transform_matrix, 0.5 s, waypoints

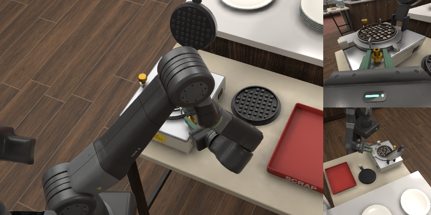R 395 -299 864, 80 53 -27, 55 -84 0, 29. Base. Camera -493 -367 2047, 61 11 -78, 6 -99 -9
matrix: 0.227 0.548 0.805 0.395 0.150 -0.836 0.528 -0.299 0.962 0.001 -0.272 0.864; gripper: 0.029
base: 0.000 0.000 0.000

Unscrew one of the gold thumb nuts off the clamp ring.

matrix: 0.559 0.548 0.622 0.388 0.365 -0.836 0.409 -0.289 0.744 -0.002 -0.668 0.871; gripper: 0.000
